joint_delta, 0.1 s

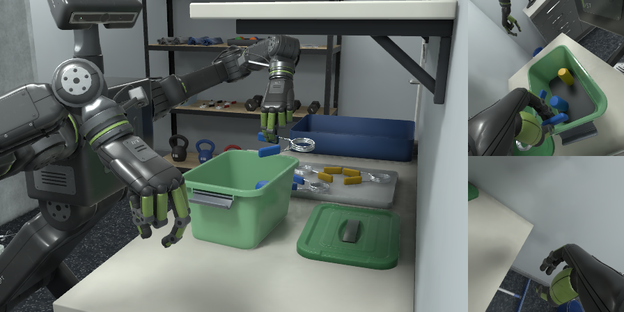R joints 129 88 -101 124 -98 85 -139, 393 -375 196, 0 0 -100, 100 -10 0, 24, tips 15 27 124, 23 66 126, 6 66 125, -10 40 66, -22 39 59. L joints 119 63 -98 110 125 -78 -39, 386 218 196, 3 14 -99, -7 99 14, 5, tips 15 -35 124, 26 -54 125, 9 -57 125, -10 -43 56, -22 -42 51. Torso joints 353. Base. Camera 711 -925 487, -34 90 -28, 94 35 0

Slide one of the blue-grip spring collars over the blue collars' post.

R500500500500500499500501t500500500i500500500m500500500r500500500l500500500 L502487502525548480409495t505475490i495513494m497514492r500500500l500500500 B500500500
